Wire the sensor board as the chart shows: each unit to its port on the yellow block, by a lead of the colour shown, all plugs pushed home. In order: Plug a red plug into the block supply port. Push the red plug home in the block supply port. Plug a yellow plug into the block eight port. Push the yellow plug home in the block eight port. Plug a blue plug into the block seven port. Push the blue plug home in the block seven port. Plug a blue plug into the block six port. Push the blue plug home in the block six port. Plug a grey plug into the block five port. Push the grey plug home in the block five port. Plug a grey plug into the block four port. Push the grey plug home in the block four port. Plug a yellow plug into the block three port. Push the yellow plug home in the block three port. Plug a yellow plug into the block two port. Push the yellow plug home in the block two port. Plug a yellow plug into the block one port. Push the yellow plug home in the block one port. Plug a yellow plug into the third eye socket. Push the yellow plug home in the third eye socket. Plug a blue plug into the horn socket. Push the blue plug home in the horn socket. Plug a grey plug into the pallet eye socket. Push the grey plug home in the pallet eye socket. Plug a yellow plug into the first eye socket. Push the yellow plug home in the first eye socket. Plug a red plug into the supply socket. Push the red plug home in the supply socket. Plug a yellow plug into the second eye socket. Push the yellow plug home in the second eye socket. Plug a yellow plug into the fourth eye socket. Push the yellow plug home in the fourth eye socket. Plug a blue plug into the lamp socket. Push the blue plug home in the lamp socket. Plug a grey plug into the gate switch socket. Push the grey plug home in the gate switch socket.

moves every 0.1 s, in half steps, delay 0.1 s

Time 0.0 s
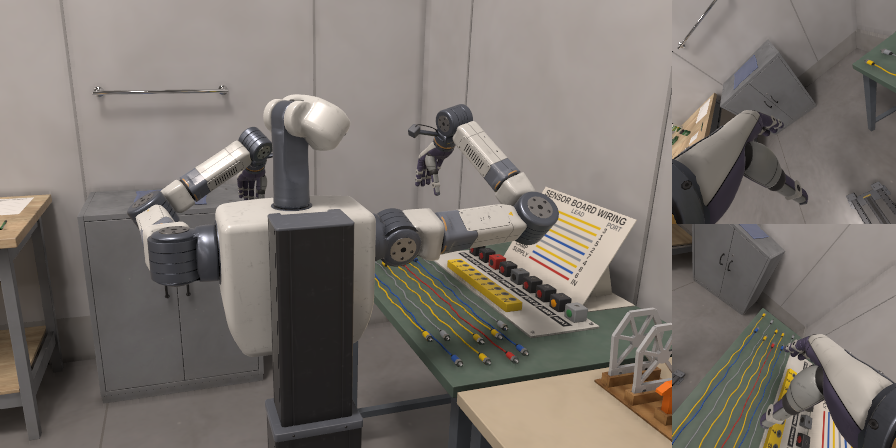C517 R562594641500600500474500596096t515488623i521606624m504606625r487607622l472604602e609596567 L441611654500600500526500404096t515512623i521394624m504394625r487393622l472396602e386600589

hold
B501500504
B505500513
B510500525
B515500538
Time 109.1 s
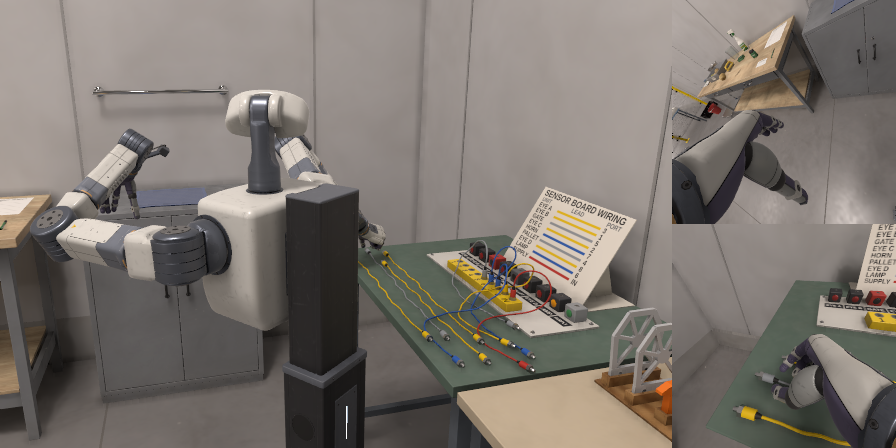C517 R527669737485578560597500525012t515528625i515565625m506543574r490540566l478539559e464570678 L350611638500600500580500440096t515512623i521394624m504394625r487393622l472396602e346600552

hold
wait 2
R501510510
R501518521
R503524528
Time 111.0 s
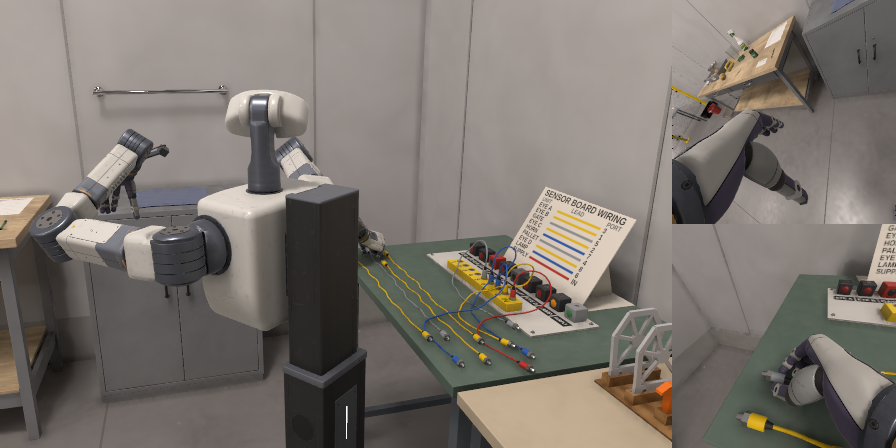C517 R528677744486578560597500524006t517531625i516561626m506543574r490540566l478539559e465580681 L349611637500600500580500440096t515512623i521394624m504394625r487393622l472396602e346600552

Rt498506499i500495500
Rt499504499i501496499
Rt500510496i502490496m500500498r500501498l500500499
Rt500517494i503484493m500500497r500500497l501500497
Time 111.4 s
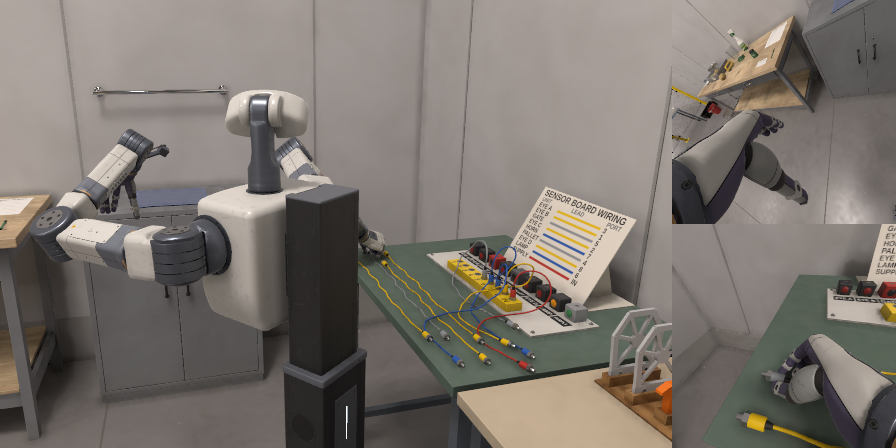C517 R528677744486578560597500524004t517533625i516559626m506543574r490540566l478539559e465580681 L350611637500600500580500440096t515512623i521394624m504394625r487393622l472396602e346600552

Rt501519493i503483493m500500497r500500497
Rt500517494i502485494m500500497r500500497l501501497
Rt500519494i502484494m500500497r500500497
R501494501t499510497i501491497m500500497r500500497l500500498
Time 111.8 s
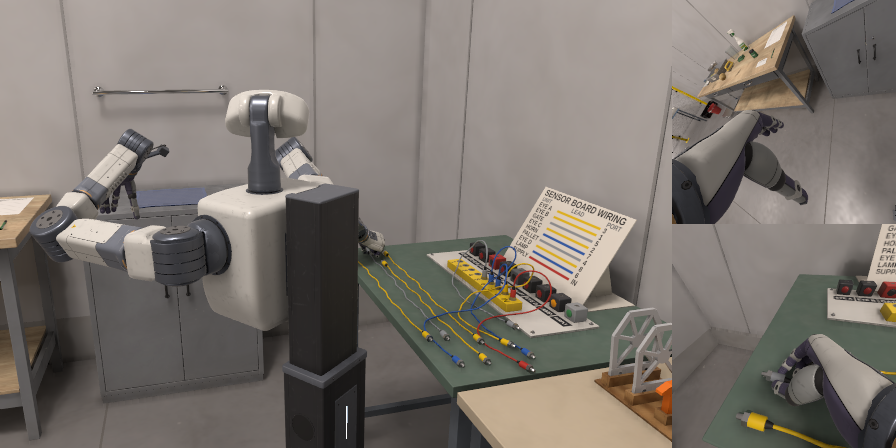C517 R528677744486579560597500524002t517534624i516558625m506544570r490540562l479540556e465580681 L350611637500600500580500440096t515512623i521394624m504394625r487393622l472396602e346600552

R503480500t500512496i502490496m500500497r500500497l500500498
R506458497496500499500t500508498i501493498m500500497l500500498
R509440494487498496500m500500497r500501497l500501498
R514424489479496490500m500500497l500501498
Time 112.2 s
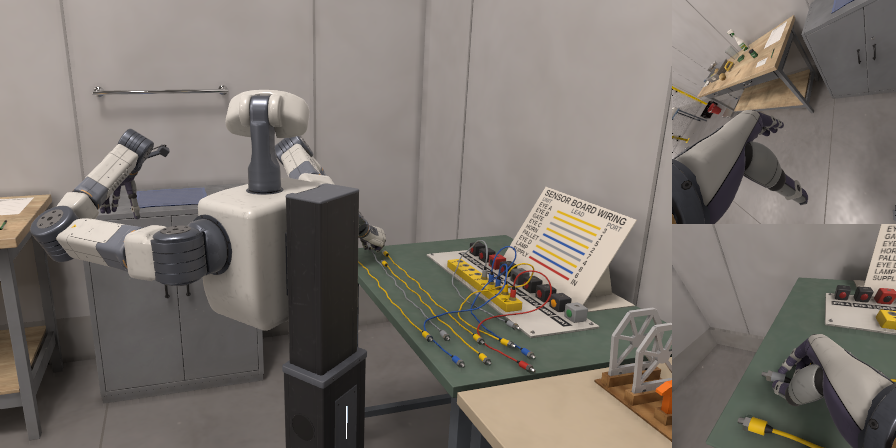C517 R529672743486580558597499524003t516534625i516559625m506544566r490540559l479540553e465576680 L350611638500600500580500440096t515512623i521394624m504394625r487393622l472396602e346600552

R523416480470494487500
R533418468466494486500m500501498r499501499l500501499
R541428454466494486500t501510497i502490497
R549444441466494486500t501509497i501491497r499501499
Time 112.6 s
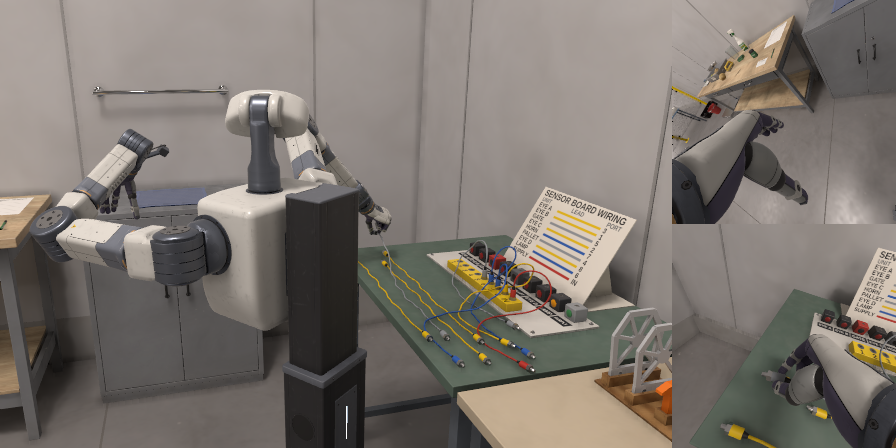C517 R535655737492592539596496528003t516534625i516559626m506545564r490541557l478541551e470558674 L349611637500600500580500440096t515512623i521394624m504394625r487393622l472396602e346600552

R552462433465494484500t501511496i501489496r500501499
R553476428465494484500t502513496i502488496
R552484427466494486500t502511497i502490497r500501499
R553490426466494486500t501509497i501492497m500500499
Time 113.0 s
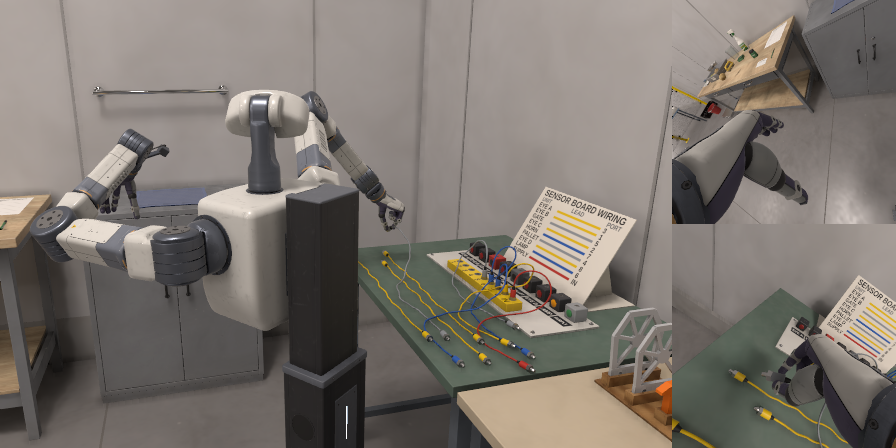C517 R546647722502599515594493534003t516534624i516559625m506545563r490542556l478542551e477546667 L350611637500600500580500440096t515512623i521394624m504394625r487393622l472396602e346600552

R554492424465494484500t500508498
R556490426465494484500e506498500
R554490427466494486500t501510497i502490497e503502503
R556492426465494484500t501510497i501492497e506506506
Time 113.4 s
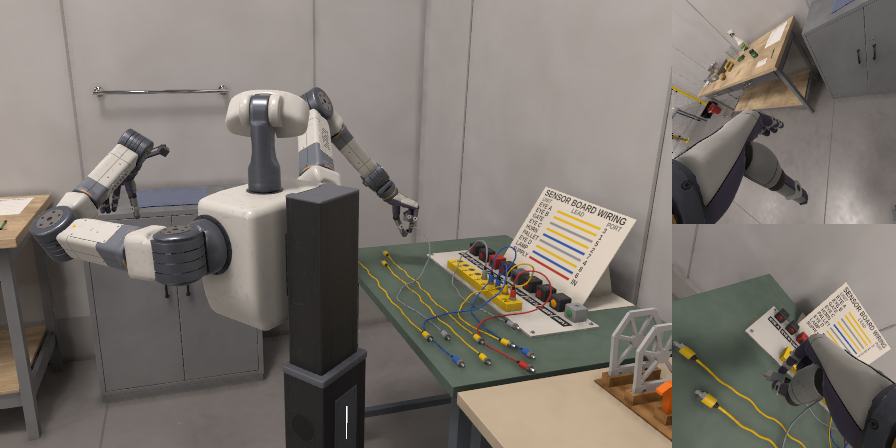C517 R558645705513599489591493540004t516533625i516559625m506545562r490543556l478542551e480543666 L350611637500600500580500440096t515512623i521394624m504394625r487393622l472396602e346600552

R559494428465496484500t501511497i501490497
R566496436468496484500t501513496i502488496
R571498441468494484500t501511497i502490497
R577502450465494484500t501512496i502488496
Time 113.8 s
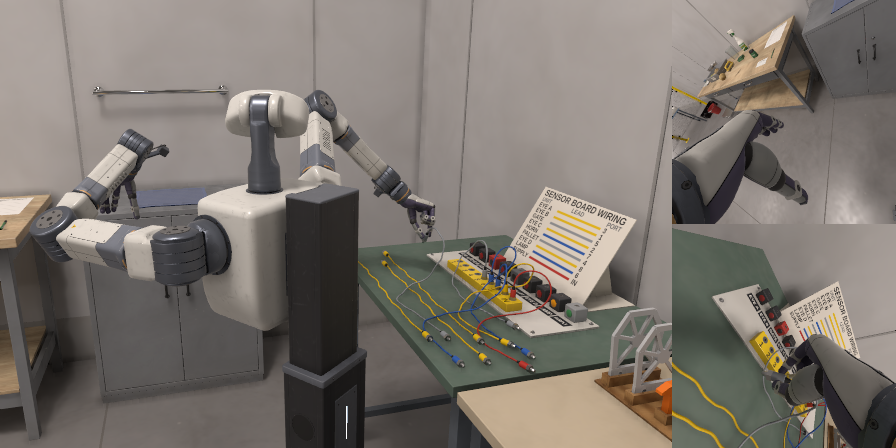C517 R572644689524591467589493545003t517534624i516559625m506545562r490543556l478542551e483545668 L350611637500600500580500440096t515512623i521394624m504394625r487393622l472396602e346600552

R584506457465494484500t501514495i502486495
R589510465465494484500t501516495i502484494
R589514474466494486500t502517494i503482493
R588522481468494484500
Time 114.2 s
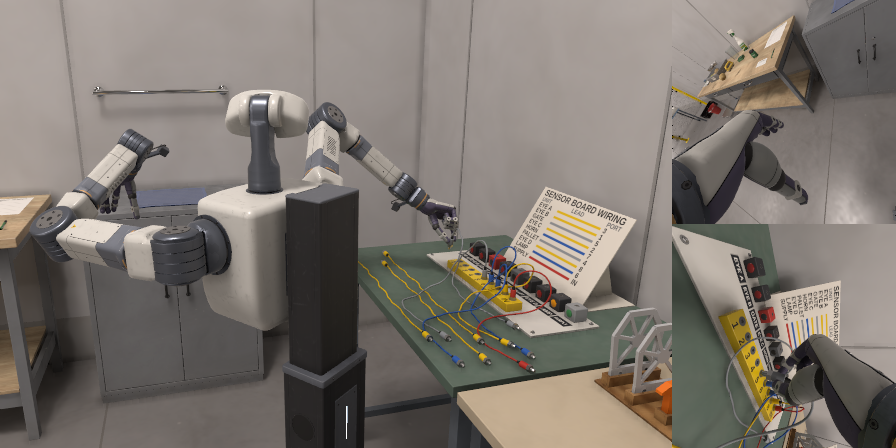C517 R590645679535576446586496551003t517534624i516559625m506545562r490543556l478542551e490555674 L350611637500600500580500440096t515512623i521394624m504394625r487393622l472396602e346600552

R582534484468494484500
R567544488473494487500
R545550492480496491500
R527546496489498494500
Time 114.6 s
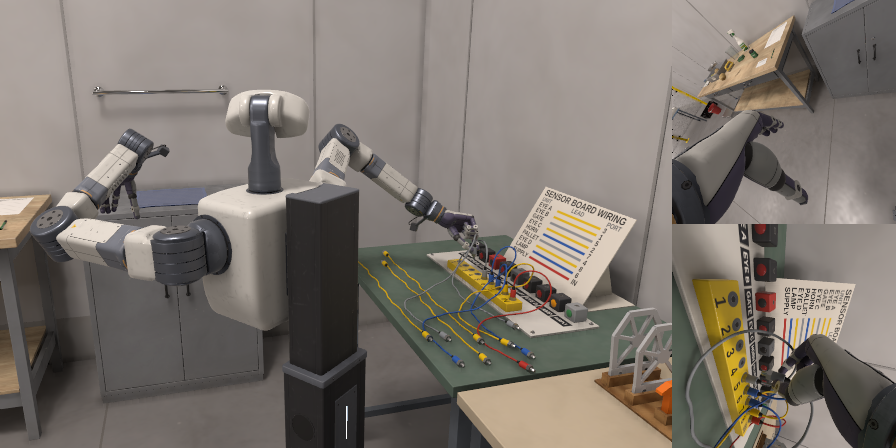C517 R607653675544558432584500555003t517534624i516559625m506545562r490543556l478542551e501574682 L350611638500600500580500440096t515512623i521394624m504394625r487393622l472396602e346600552

R513536499t499515495i502485495
R503522500t499509497i502490497
Rt499508498i501492498
R499502501m500500501
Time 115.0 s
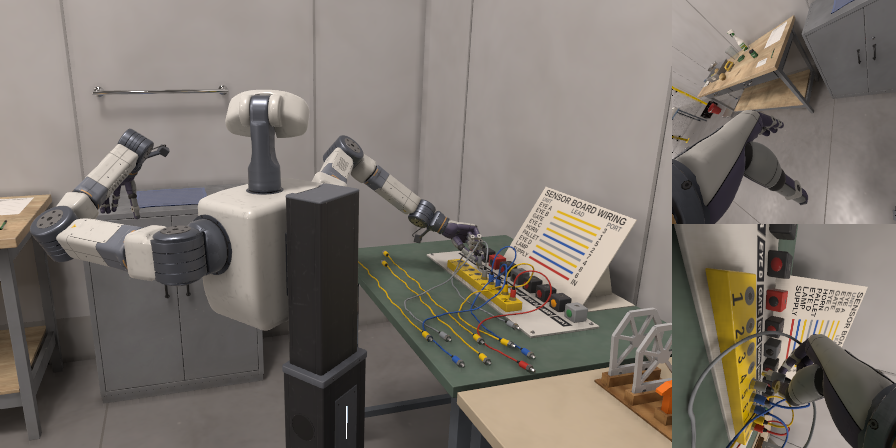C517 R609659675545556431584500555003t516534624i516559626m506545562r490543556l478542551e503580683 L350611637500600500580500440096t515512623i521394624m504394625r487393622l472396602e346600552

hold
Ri502491497
hold
hold
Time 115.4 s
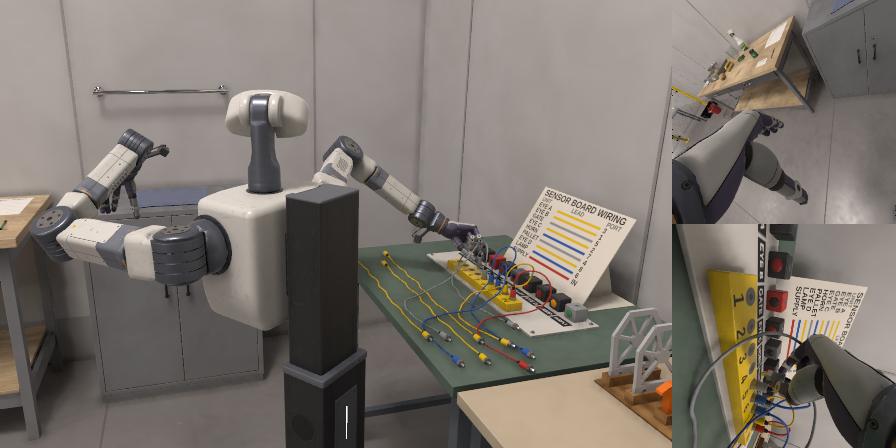C517 R609659675545556431584500555003t516534625i516559626m506545563r490543556l478542551e503580683 L350611637500600500580500440096t515512623i521394624m504394625r487393622l472396602e346600552

hold
R501508501
R501514504
R500518503
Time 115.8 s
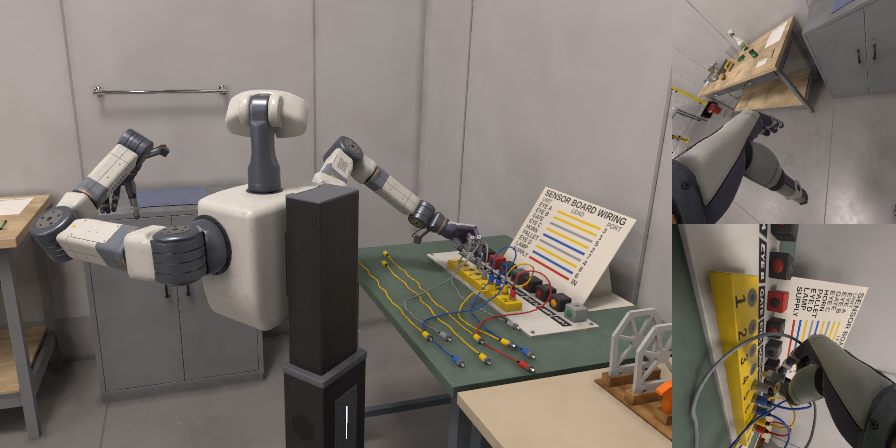C517 R609660675545556431584500555003t516534625i516559626m506545563r490543556l478542551e503580683 L350611637500600500580500440096t515512623i521394624m504394625r487393622l472396602e346600552

R500520503
R500516500
R500512500
R500508500
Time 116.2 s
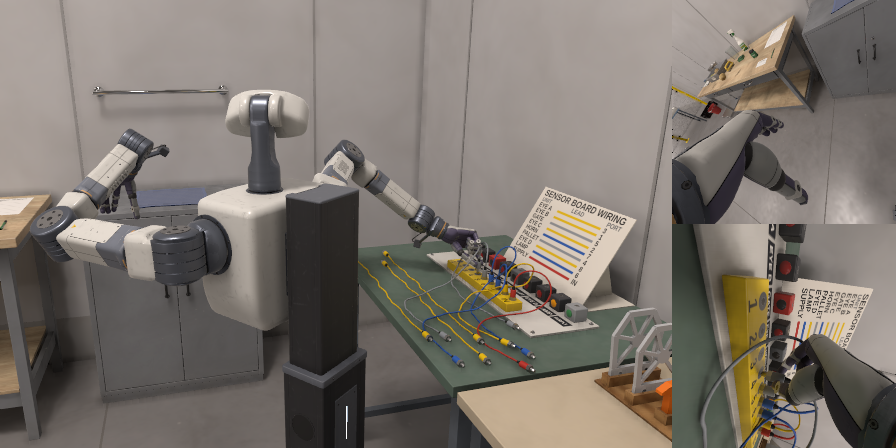C517 R609663676545556431584500555003t516534625i516559626m506545563r490543556l478542551e504583684 L350611638500600500580500440096t515512623i521394624m504394625r487393622l472396602e346600552

R500506500
R500506500
hold
Rt500511497i501489497
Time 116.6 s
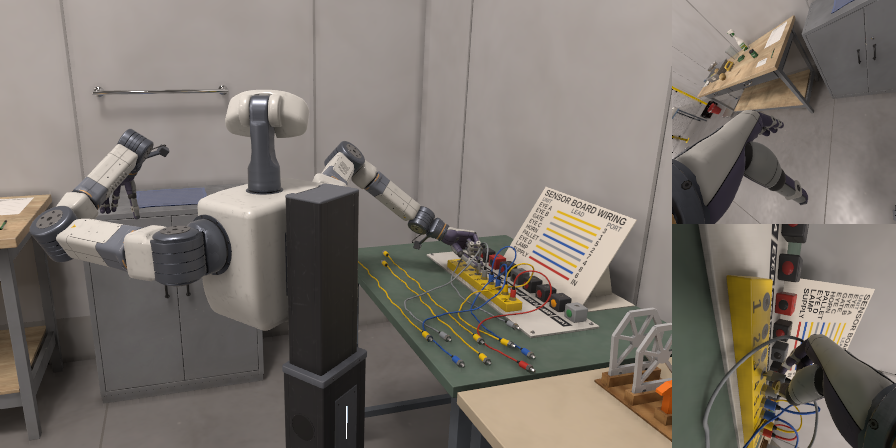C517 R609664676546556431584500555003t515534625i516559626m506545563r490543556l478542551e504584684 L349611637500600500580500440096t515512623i521394624m504394625r487393622l472396602e346600552

Rt501513496i502487496
Rt501514495i502485495
Rt502516495i503483494
Rt502518494i503481493
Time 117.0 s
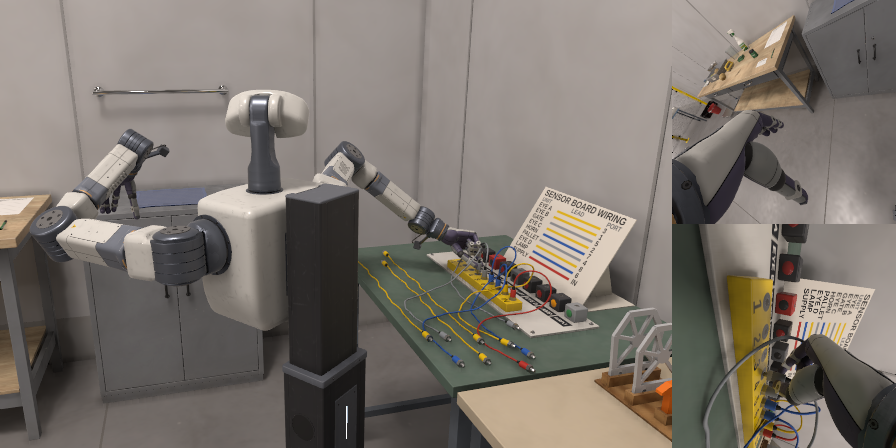C517 R609664676546556431584500555002t515535624i516559626m506545563r490543556l478542551e504584684 L350611637500600500580500440096t515512623i521394624m504394625r487393622l472396602e346600552

hold
hold
R499504499i502480492
R499508499
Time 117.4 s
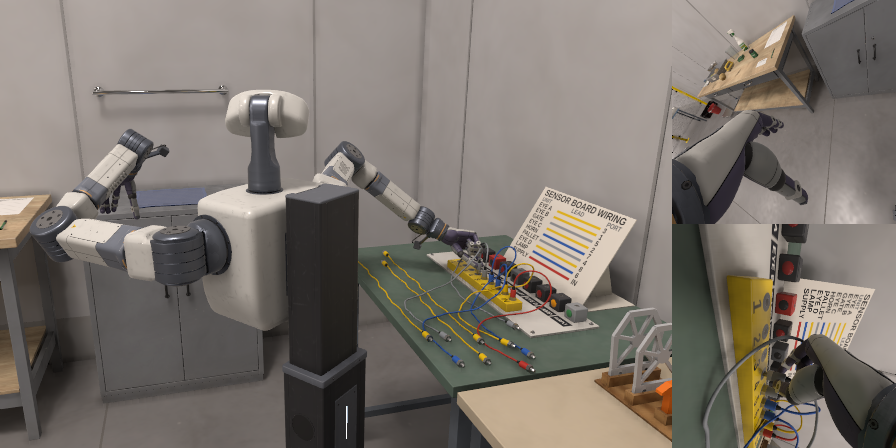C517 R609664676546556431584500555002t515535624i517559626m506545563r490543556l478542551e504584684 L350611637500600500580500440096t515512623i521394624m504394625r487393622l472396602e346600552

R497510500
hold
R500506500
hold
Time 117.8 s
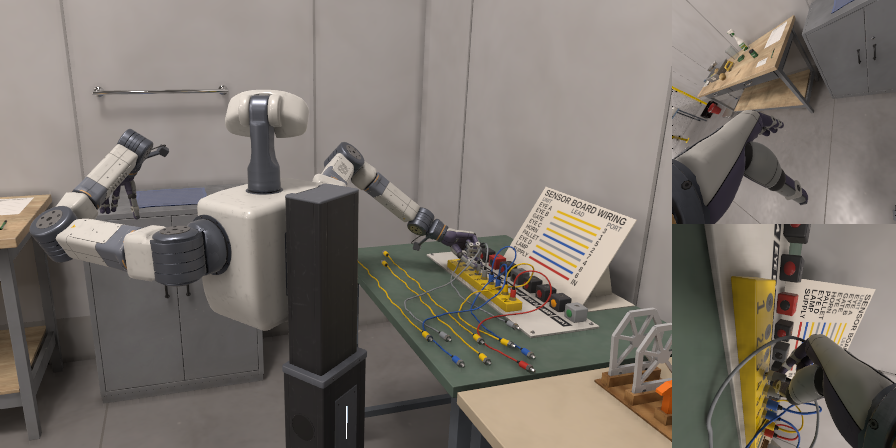C517 R609665676546556431584500555002t515535624i515559626m506545563r490543556l478542551e504585684 L349611637500600500580500440096t515512623i521394624m504394625r487393622l472396602e346600552

hold
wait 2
R500502497t502512496i503486495m500500502r500499502l500499501
R501494496t501502499i501497498m500497505r500499503l501497503
R501484496t500494500i500504499m500499509r500498508l501498507
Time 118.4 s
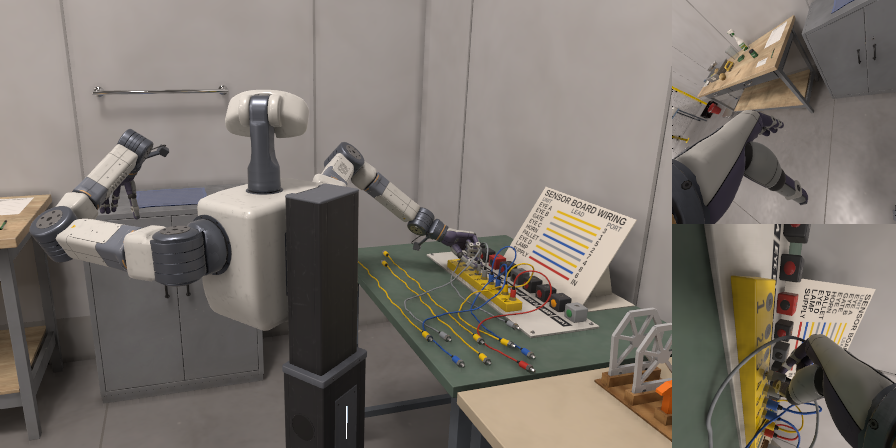C517 R609665676546556431584500555002t515535624i516560626m506545564r490542557l478541552e504585684 L349611637500600500580500440096t515512623i521394624m504394625r487393622l472396602e346600552

R501476496t499494500i499505500r500499505
R501474496t499494500i499506500m500501505l500500504
R501486496t499497500i499503500r500500502l500500502
R501496499t500499500i499500500m500500502
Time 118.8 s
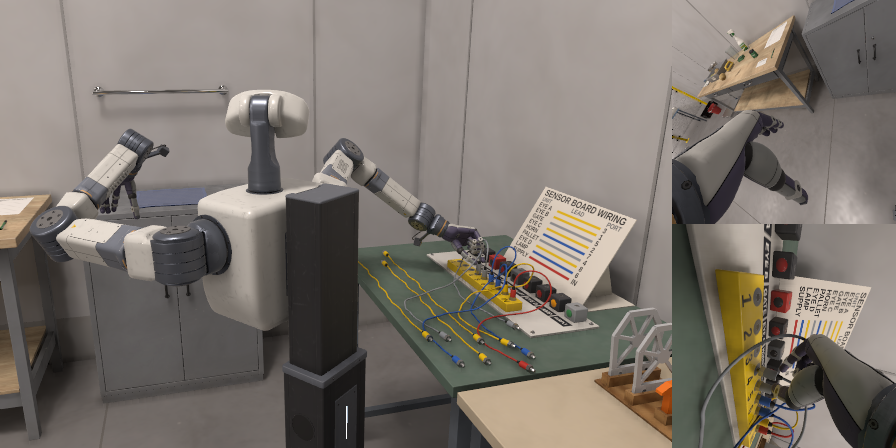C517 R609661675545556431584500555011t515528624i515565625m507544573r490541563l479539558e503582684 L349611637500600500580500440096t515512623i521394624m504394625r487393622l472396602e346600552

Rt500501500i500499500r500500502
Rr500500502
hold
hold
R500500497t500505500i500496500
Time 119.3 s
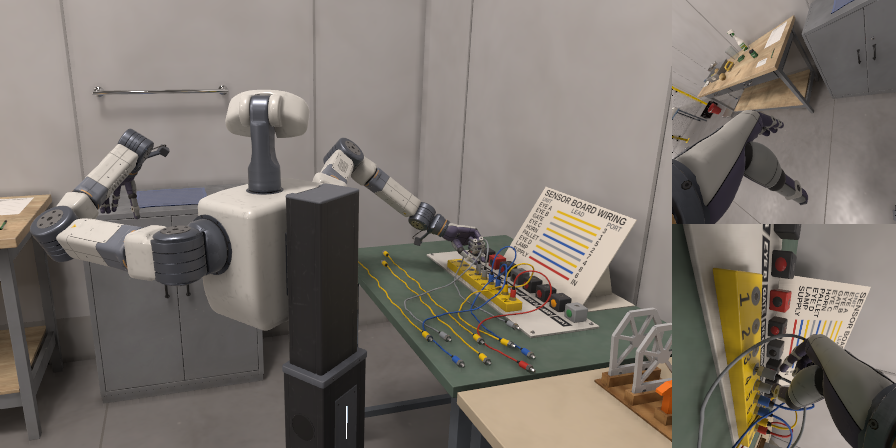C517 R609661675545556431584500555011t515529624i515565625m507544574r490541566l479539559e503582683 L350611638500600500580500440096t515512623i521394624m504394625r487393622l472396602e346600552

R500502497
Rt500505500i500496500
Rt500504500i501496500
R500502500t500504500i501496500
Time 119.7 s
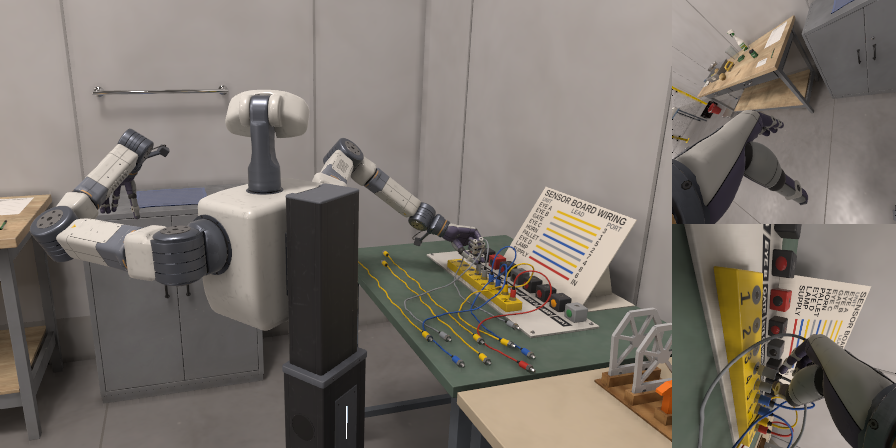C517 R609661674545556431584500555003t515534624i515561625m507544574r490541566l479539559e503582684 L350611637500600500580500440096t515512623i521394624m504394625r487393622l472396602e346600552

R500506503t500504500i501496500
R500510503t500505500i500495500
R500512503t500501500i500499500
R499516501t501508497i501491497m500500499r500500499
